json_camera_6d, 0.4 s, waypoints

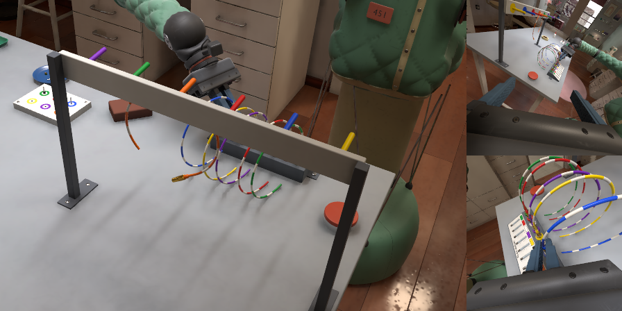R 4 -76 1109, 51 86 -2, -70 40 -59, 8. L 487 -24 849, -93 10 35, 17 -74 65, 110. Camera 1494, 8 -78 -62
{"right": {"position": [0.004, -0.076, 1.109], "rotation": [0.503, -0.311, -0.806, -0.701, 0.399, -0.591], "gripper": 0.008}, "left": {"position": [0.487, -0.024, 0.849], "rotation": [-0.322, -0.668, -0.671, 0.166, -0.738, 0.654], "gripper": 0.110}}

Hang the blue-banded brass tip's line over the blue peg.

{"right": {"position": [0.023, -0.134, 1.023], "rotation": [0.476, -0.206, -0.855, -0.854, 0.121, -0.505], "gripper": 0.000}, "left": {"position": [0.486, -0.024, 0.849], "rotation": [-0.321, -0.668, -0.671, 0.166, -0.737, 0.655], "gripper": 0.110}}
